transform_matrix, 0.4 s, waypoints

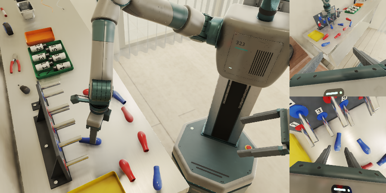R 622 -477 918, 6 -20 -98, -97 -26 0, 58. L 512 44 1068, 9 -79 -61, -100 -10 -1, 128. Camera 1086 -49 1748, -64 -29 -72, -42 91 0
right matrix: 0.254 -0.966 0.057 0.622 -0.944 -0.260 -0.201 -0.477 0.209 -0.003 -0.978 0.918; gripper: 0.058
left matrix: 0.051 -0.995 0.086 0.512 -0.607 -0.099 -0.788 0.044 0.793 -0.012 -0.609 1.068; gripper: 0.128

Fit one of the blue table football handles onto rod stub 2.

right matrix: 0.262 -0.963 0.057 0.626 -0.942 -0.269 -0.199 -0.489 0.207 -0.002 -0.978 0.866
left matrix: 0.050 -0.995 0.086 0.512 -0.607 -0.098 -0.788 0.043 0.793 -0.013 -0.609 1.068
